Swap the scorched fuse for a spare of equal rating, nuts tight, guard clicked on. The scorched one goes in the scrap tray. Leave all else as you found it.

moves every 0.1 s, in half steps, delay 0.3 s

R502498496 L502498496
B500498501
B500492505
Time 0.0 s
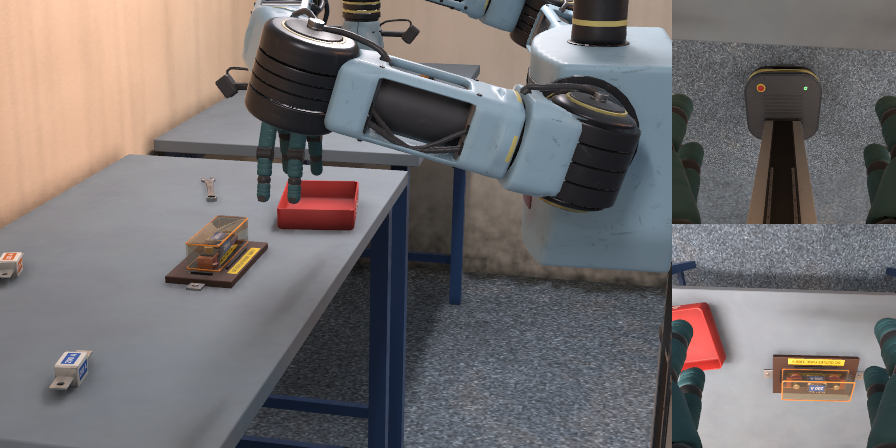C518 R513587691500600500481500402112t519434631i519566631m481566631r481434631e586555694 L489590585500600500519500598112t519566631i519434631m481434631r481566631e495545509

L503500499 B501485509
B501477514
B502469518
B502462522
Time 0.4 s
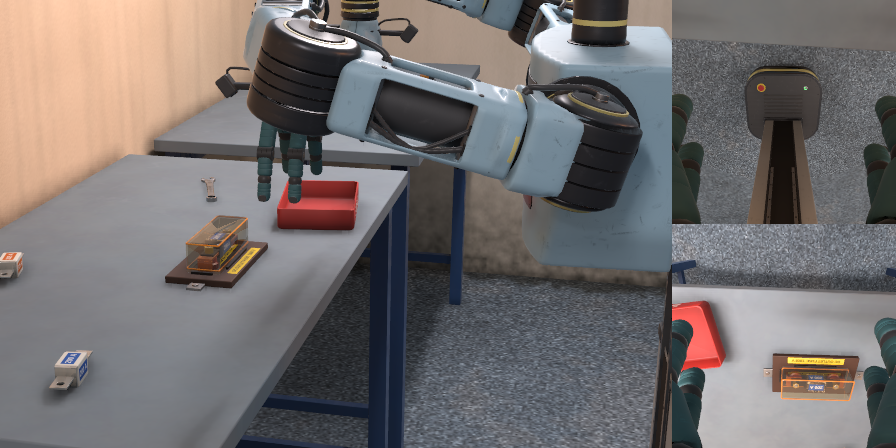C518 R512587692500600500482500402112t519434631i519566631m481566631r481434631e585555695 L489589585500600500518500598112t519566631i519434631m481434631r481566631e496545510

B502457525
B503452529
B504447532
B504444533
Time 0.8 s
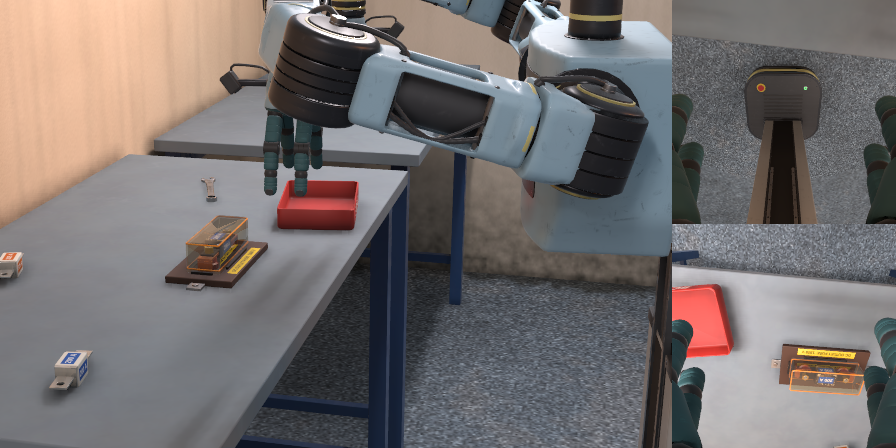C518 R506587702500600500488500401112t519434631i519566631m481566631r481434631e580555707 L490590594500600500512500599112t519566631i519434631m481434631r481566631e501545517

B504441535
B504440536
R503498499 B504439536
B504439536
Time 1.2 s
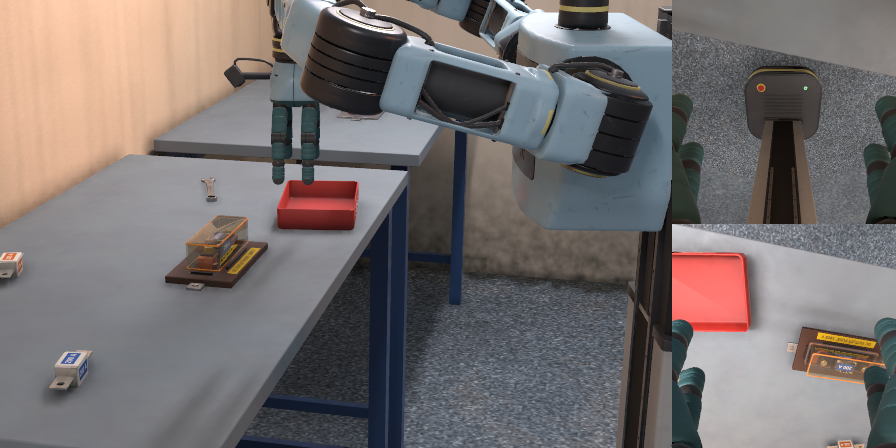C518 R496587716500600500498500400112t519434631i519566631m481566631r481434631e569555728 L490590607500600500502500600112t519566631i519434631m481434631r481566631e508545532

B504441535
B504443534
B504447532
B503451529
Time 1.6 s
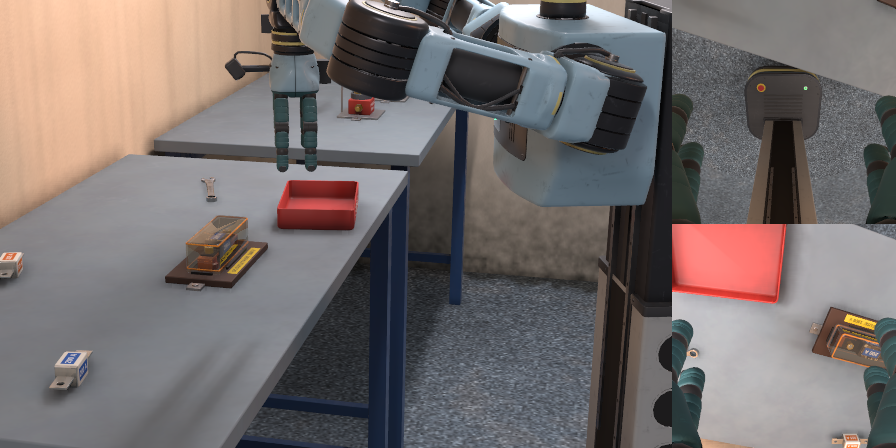C518 R482587732500600500509500400112t519434631i519566631m481566631r481434631e554555751 L489590623500600500491500600112t519566631i519434631m481434631r481566631e514545549

B502456526
B502462523
B502468519
B501475515
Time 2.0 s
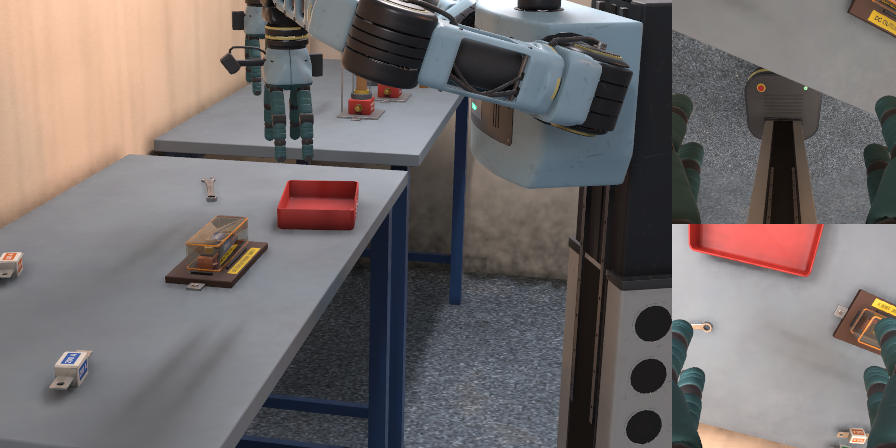C518 R469588743500600500518500402112t519434631i519566631m481566631r481434631e538555770 L486590636500600500482500598112t519566631i519434631m481434631r481566631e519545565

B501483510
B501491506
hold
hold
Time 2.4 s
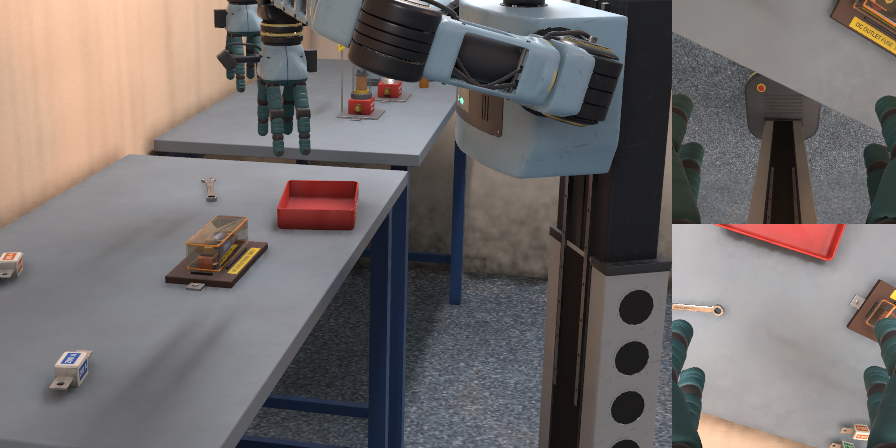C518 R461588750500600500523500403112t519434631i519566631m481566631r481434631e528555781 L484590643500600500477500597112t519566631i519434631m481434631r481566631e521545575

hold
hold
hold
hold
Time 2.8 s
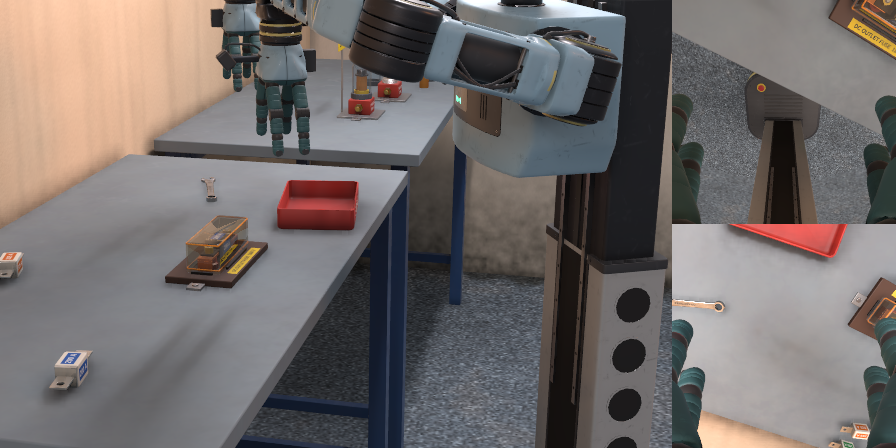C518 R461587749500600500524500403112t519434631i519566631m481566631r481434631e526555783 L484590643500600500476500597112t519566631i519434631m481434631r481566631e521545576

hold
hold
Rt500504500i500496500m500496500r500504500 L507498490
Rt500512500i500488500m500488500r500512500 L508500484
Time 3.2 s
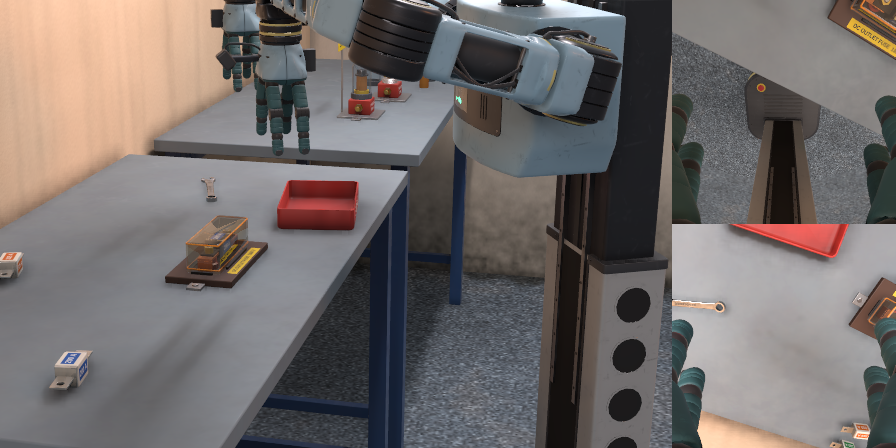C518 R461588750500600500524500403112t519434631i519566631m481566631r481434631e526555783 L483590643500600500476500597112t519566631i519434631m481434631r481566631e521545577

Rt500512500 L514500467
Rt500504501i500492502m500492502r500508502 L520500452
Rt500521501i500467500m500467500r500533500 L528498431
Rt500506500i500491501m500491501r500509501 L537498413
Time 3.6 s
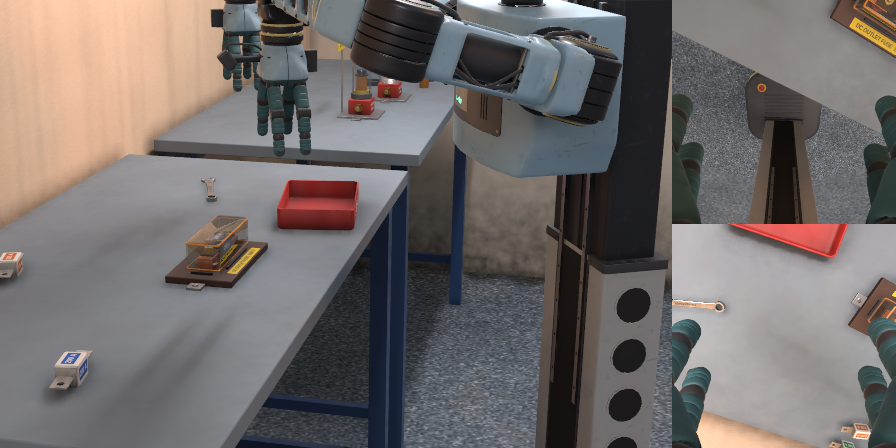C518 R461587750500600500524500403101t519442632i519559632m481559632r481441632e526555783 L484590642500600500476500597112t519566631i519434631m481434631r481566631e521545576

Rt500521499i500470497m500470497r500530497 L543498396
Rt500490498i500515497m500515497r500485497 L548500383
Ri500516498m500516498r500484498 L552500371
L555500364
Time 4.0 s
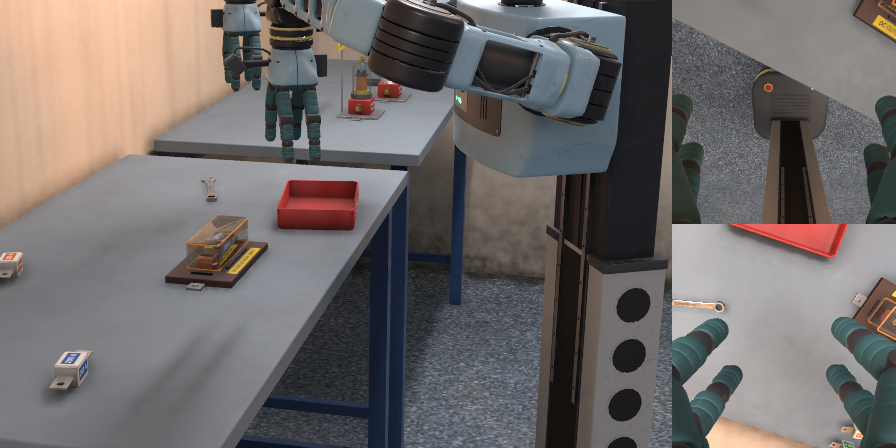C518 R461587750500600500524500403067t519456632i519539633m481539633r481461633e526555783 L488590631500600500476500597112t519566631i519434631m481434631r481566631e526546567

L559500357
L561500352e624522424
L561500352
L561500354
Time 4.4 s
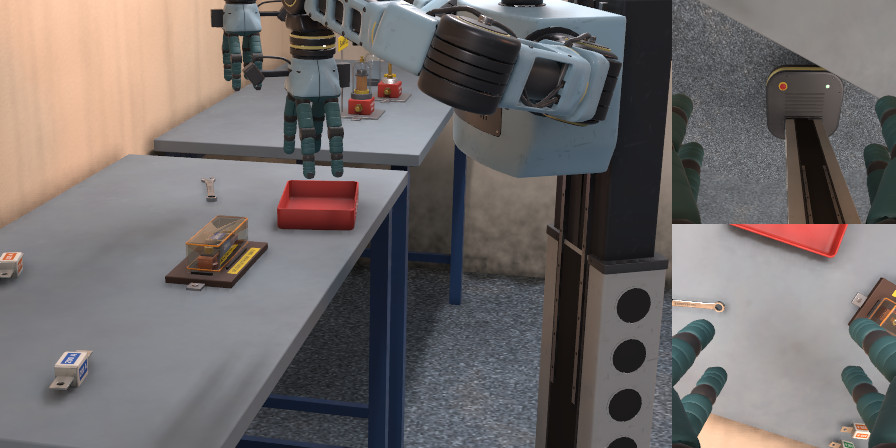C518 R461587750500600500524500403087t519448631i519551632m481551632r481449632e526555783 L496590610499600500476499597112t519566631i519434631m481434631r481566631e540549552

L557500361
L553500368
L550500379
L544500390
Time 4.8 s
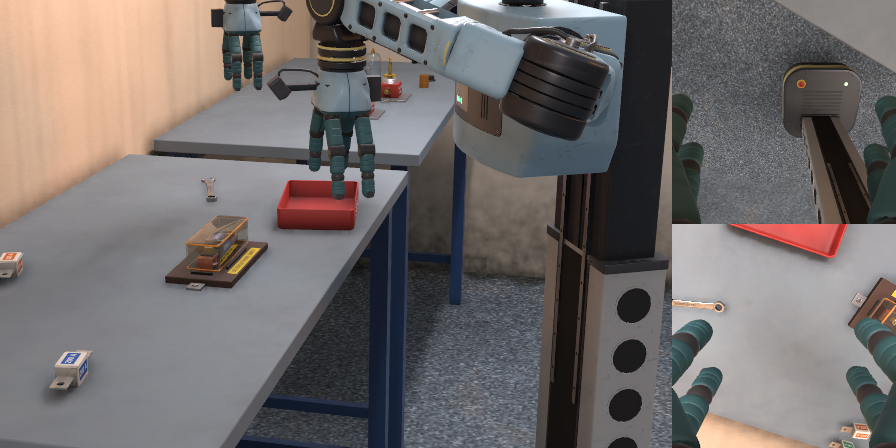C518 R461587750500600500524500403090t519447631i519553631m481553631r481447631e526555783 L505590587499600501476499597112t519566631i519434631m481434631r481566631e560553540

L538500407
L532500424
L523498445
L517498462
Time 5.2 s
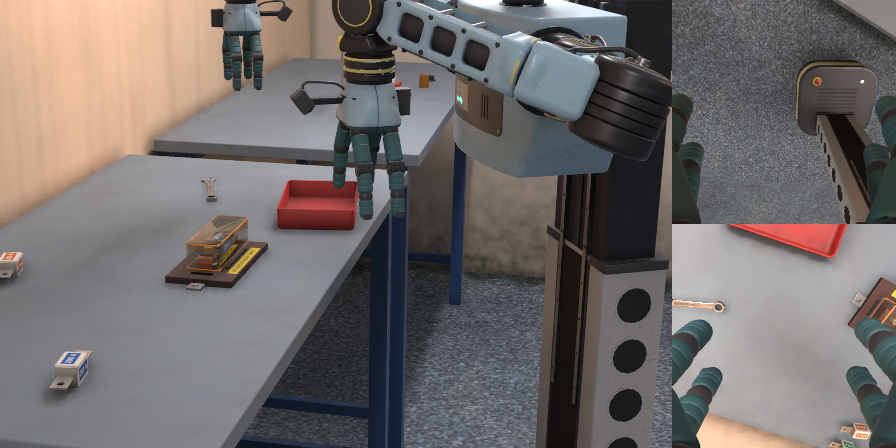C518 R461587750500600500524500403090t519447631i519553631m481553631r481447631e526555783 L513590568500600501476499597112t519566631i519434631m481434631r481566631e578558537

hold
L507500490
hold
hold
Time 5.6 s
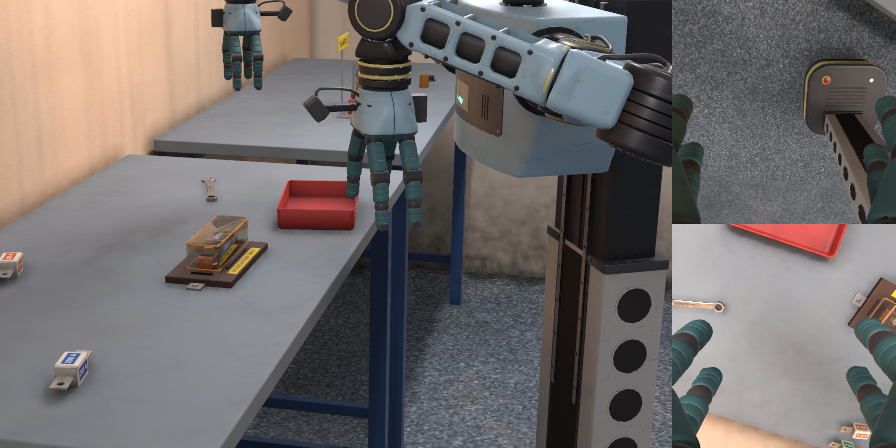C518 R461587750500600500524500403090t519447631i519553631m481553631r481447631e526555783 L516590559500600500476500597112t519566631i519434631m481434631r481566631e585559537

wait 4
R504498500
L504498500
hold
hold
hold
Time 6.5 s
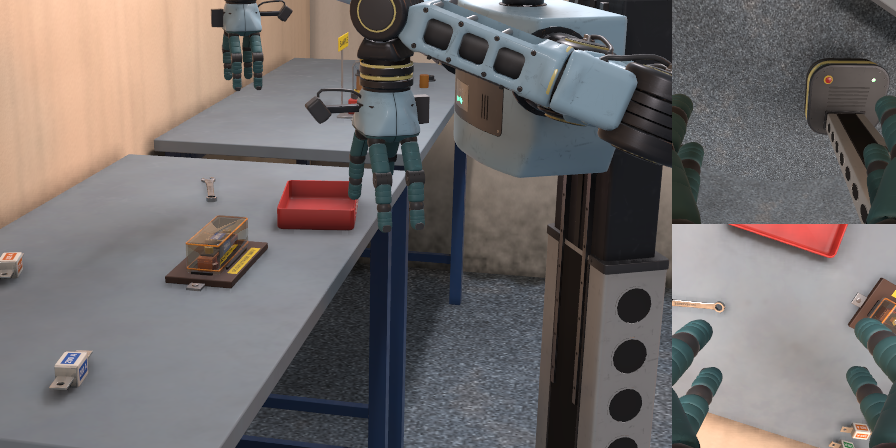C518 R461587750500600500524500403090t519447631i519553631m481553631r481447631e526555783 L517590558500600500476500597112t519566631i519434631m481434631r481566631e586560537

hold
R503500499
R500502487496496500500
R498506463487492500500
R497510431475486501500
R497514395460482500500
